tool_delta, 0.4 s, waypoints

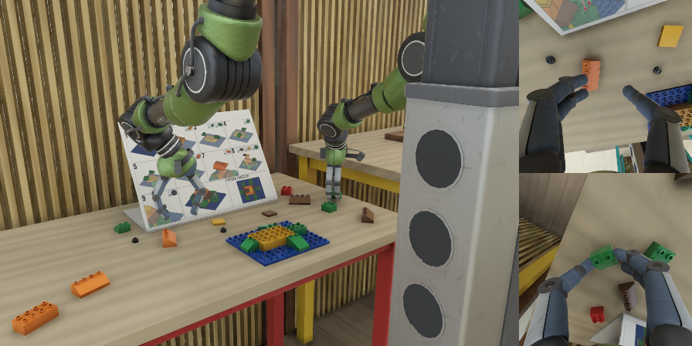R 222 405 1231, 0 100 0, -28 0 -96, 30, tips 0 -23 145, 12 19 147, -12 30 147. L -196 362 966, 0 100 0, 97 0 26, 49, tips 0 34 146, 12 -33 147, -12 -32 147. Base. Camera 438, 0 27 96, 100 1 0

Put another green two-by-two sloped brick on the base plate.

R487565465500501569486t500511496i500482493m500500500 L500499499501499500501t500500500i500500500m500500500 B500500500
